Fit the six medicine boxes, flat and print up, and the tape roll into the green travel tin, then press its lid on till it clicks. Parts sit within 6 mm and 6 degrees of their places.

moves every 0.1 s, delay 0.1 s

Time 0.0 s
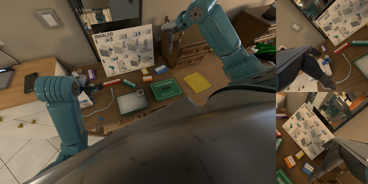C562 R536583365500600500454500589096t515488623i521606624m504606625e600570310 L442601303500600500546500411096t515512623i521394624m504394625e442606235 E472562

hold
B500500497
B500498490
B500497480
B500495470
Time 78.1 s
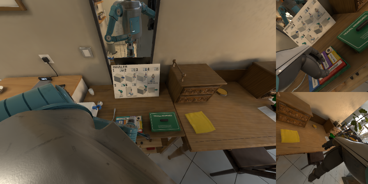C548 R639588245500600500567500574096t515488623i521606624m504606625e609570163 L494653310501600499507499400030t515476624i521431625m504430625e423602300 E542548

L548496516t500500501i500499500m500501500
L552498517500501500500t500502500i500498500
L552498518
L552498517500501500500t500502500
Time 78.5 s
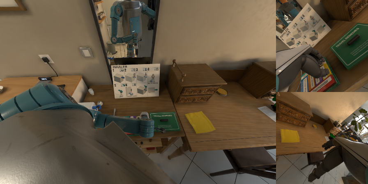C548 R639588245500600500567500574096t515488623i521606624m504606625e609570162 L514651316500600499506499400028t515475624i521431625m504431625e441608302 E542548

L552498517e549500507
L552498517500501499500
L551499517500501499500
L546499515
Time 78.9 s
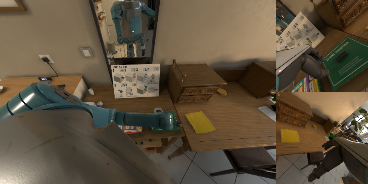C548 R639588245500600500567500574096t515488623i521606624m504606625e609570162 L536651323500600499505499400030t515476624i521431625m504431625e462609304 E542548

L537500513500501499500
L522505508
L510510503
L502509501
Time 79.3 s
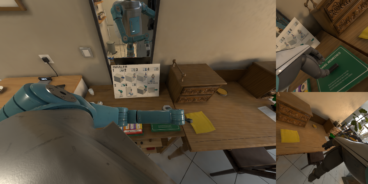C548 R639588245500600500567500574096t515488623i521606624m504606625e609570162 L549651328500600499505499400030t515476624i521431625m504431625e476606304 E542548

L500505500
L500503500
hold
hold
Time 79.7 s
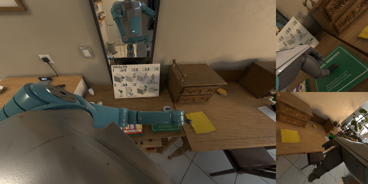C548 R639588245500600500567500574096t515488623i521606624m504606625e609570162 L549654328501600499504499400030t515476624i521431625m504431625e477606303 E542548

hold
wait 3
L500509499501501501500t500495500i500505500m500505500
L500518499
L500521499t500495500i500505500m500505500
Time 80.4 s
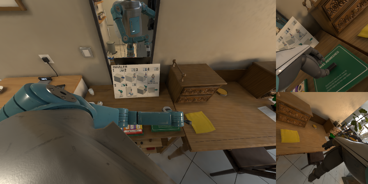C548 R639588245500600500567500574096t515488623i521606624m504606625e609570162 L549657328500600500504500400026t515474624i521433625m504433625e477606303 E542548

L500519500t500495500i500505500m500505500
L500514500t500496500i500505500m500505500
L500509500t500496500i500505500m500505500e501499501
L501504500t500496500i500505500m500505500
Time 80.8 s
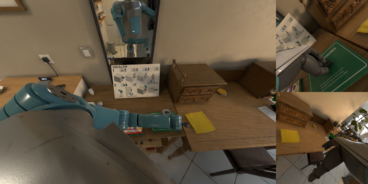C548 R639588245500600500567500574096t515488623i521606624m504606625e609570162 L549664328500600500504500400014t515468624i521439625m504439625e477607301 E542548

Lt500496500i500505500m501500500
Lt500496499i500503499m500501499
L500501499t501489496i499507497m500504498
Lt502482493i499511495m500507497
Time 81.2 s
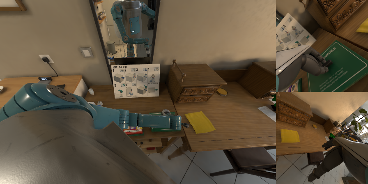C548 R639588245500600500567500574096t515488623i521606624m504606625e609570162 L550664328500600500504500400011t515467625i521441626m504440625e478607301 E542548

L500499500t502481493i499512495
L500494500i499513495m501508497
L500487500
L500478501
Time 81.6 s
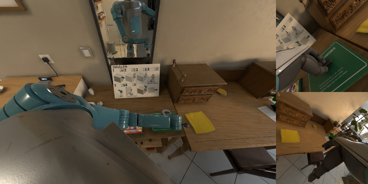C548 R639588245500600500567500574096t515488623i521606624m504606625e609570162 L549663328500600500503500400009t515465624i521442625m504442625e477607301 E542548

L498470501m500507497
L492463500
L483462500
L468474500e472501512
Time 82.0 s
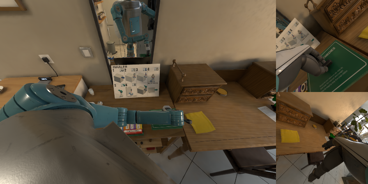C548 R639588245500600500567500574096t515488623i521606624m504606625e609570162 L547650328500600500503500400009t515466624i521442625m504442625e475606303 E542548

L455488499e459503510
L448497500500499501500e452502507
L447499500e450500504
L447500499500499500500e448496503
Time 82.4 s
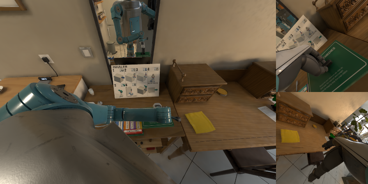C548 R639588245500600500567500574096t515488623i521606624m504606625e609570162 L529645328500600500504500400009t515466624i521442625m504442625e460607307 E542548

L447500499500499500500e448492502
L447500500e448487502
L448500500500499501500e449483501
L450500500e450479501
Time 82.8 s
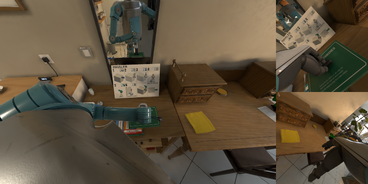C548 R639588245500600500567500574096t515488623i521606624m504606625e609570162 L507644327500600500505500400009t515466624i521442625m504442625e438604308 E542548

L453500499e453475502
L459500499e461474503
L467500500
L477500500
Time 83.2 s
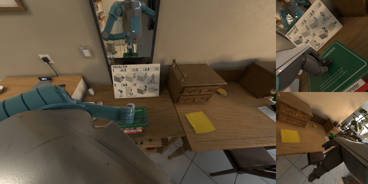C548 R639588245500600500567500574096t515488623i521606624m504606625e609570162 L488644327500600500505500400009t515466624i520442625m504442625e418594309 E542548

L485500500
L492501500
L497502500
hold
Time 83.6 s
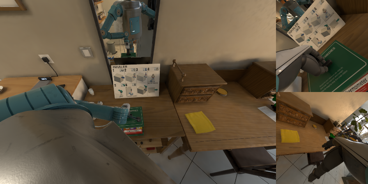C548 R639588245500600500567500574096t515488623i521606624m504606625e609570162 L482645327500600500505500400009t515466624i520442625m504442625e411588310 E542548

hold
hold
L500500500
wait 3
L501503497
L501507493
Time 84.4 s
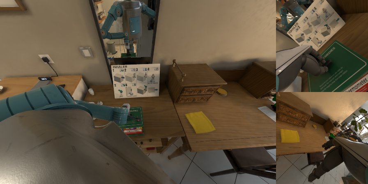C548 R639588245500600500567500574096t515488623i521606624m504606625e609570162 L482645327500600500505500400009t515465624i520442625m504442625e411588310 E542548

L501512488500501500500
L501516485
L501519486501501500500
L501519489
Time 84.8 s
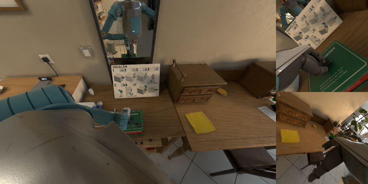C548 R639588245500600500567500574096t515488623i521606624m504606625e609570162 L483651322500600501505501400009t515466624i520442625m504442625e412591307 E542548

L501515494
L500511498
L500510499
L500509500
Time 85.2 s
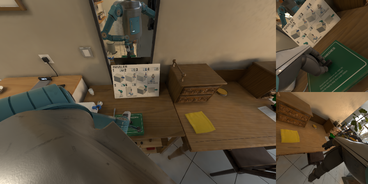C548 R639588245500600500567500574096t515488623i521606624m504606625e609570162 L483657320500600501504501400009t515466624i520442625m504442625e413594303 E542548

L500507500
L500504499
L500502499
L501501500
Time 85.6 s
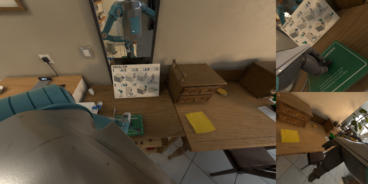C548 R639588245500600500567500574096t515488623i521606624m504606625e609570162 L483660320500600501504501400009t515466624i520442625m504442625e413595302 E542548

hold
L500500501
hold
L499501501
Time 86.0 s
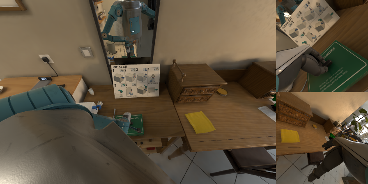C548 R639588245500600500567500574096t515488623i521606624m504606625e609570162 L483660320500600501504501400009t515466624i520442625m504442625e413595302 E542548

hold
L500502499
L501504499
L500506499
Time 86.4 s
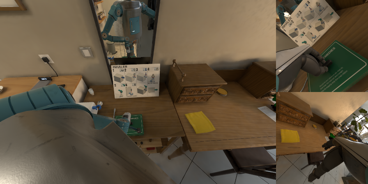C548 R639588245500600500567500574096t515488623i521606624m504606625e609570162 L483661320500600501504501400009t515466624i520442625m504442625e413595302 E542548

L500506500e503500502
L500508500
L500509500
L500510499
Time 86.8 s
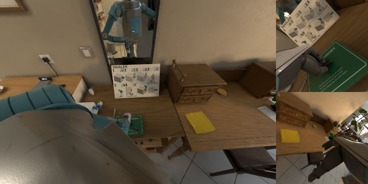C547 R639588245500600500567500574096t515488623i521606624m504606625e609570163 L483662320500600502504502400008t515466624i520442625m504442625e414595303 E542548

hold
L500508499499500501500
hold
hold
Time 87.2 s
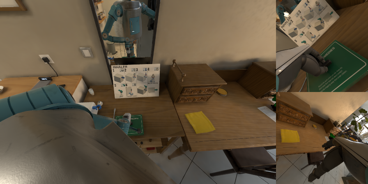C547 R639588245500600500567500574096t515488623i521606624m504606625e609570163 L483663320500600502504502400008t514466624i520442625m504442625e414595303 E542548

L499504499
L499500499
L500496499
L500494499
L500494500
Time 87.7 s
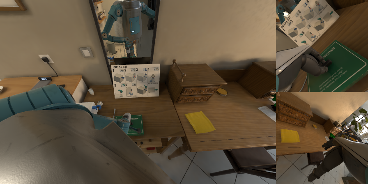C548 R639588245500600500567500574096t515488623i521606624m504606625e609570162 L483662320499600501504501400009t515466624i520442625m504442625e414595302 E542548

L500495501
hold
hold
hold
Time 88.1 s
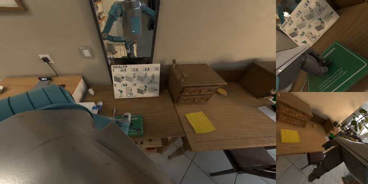C548 R639588245500600500567500574096t515488623i521606624m504606625e609570162 L483661320499600501504501400009t515466624i520442625m504442625e414595302 E542548

hold
hold
hold
L500500500
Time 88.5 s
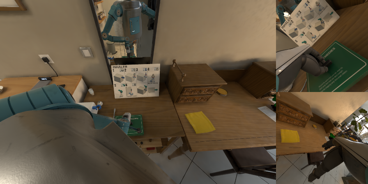C548 R639588245500600500567500574096t515488623i521606624m504606625e609570162 L483661320499600501504501400009t515466624i520442625m504442625e414595302 E542548

L500502499
L500502499
hold
hold
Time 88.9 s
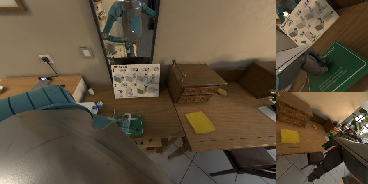C548 R639588245500600500567500574096t515488623i521606624m504606625e609570162 L483662320499600501504501400009t515466624i520442625m504442625e414595302 E542548

Lt501486496i500509497m500505498
Lt500495499i500503499m500502499
Lt500501500i500499500m500499500
Lt500501500i500499500m500499500
Lt500502500i500498500m500498500
Lt500502500i500498500m500498500
L500500500t500505500i500494500m500493500
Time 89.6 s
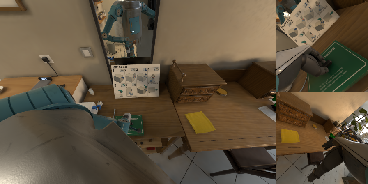C548 R639588245500600500567500574096t515488623i521606624m504606625e609570162 L483662320499600501504501400014t515469625i521440625m504440626e414595302 E542548

Lt500510500i500489500m500488500
Lt501514500i500485500m500485500
Lt501510500
hold
